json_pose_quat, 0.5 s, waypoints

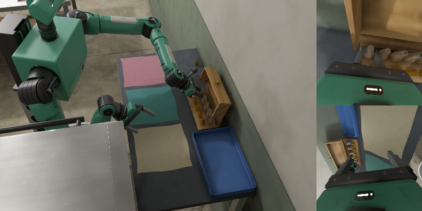R 528 -196 992, 68 24 -69, -60 -36 -71, 110. L 773 123 898, 71 25 -66, 32 -95 -2, 31. Base. Camera 751 -1061 2126, -12 65 -75, 99 17 0
{"right": {"position": [0.528, -0.196, 0.992], "rotation": [0.304, -0.786, 0.478, -0.248], "gripper": 0.110}, "left": {"position": [0.773, 0.123, 0.898], "rotation": [0.075, -0.900, -0.143, -0.404], "gripper": 0.031}, "base": [0.000, 0.000, 0.000]}

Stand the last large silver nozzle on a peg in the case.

{"left": {"position": [0.773, 0.123, 0.894], "gripper": 0.026}}
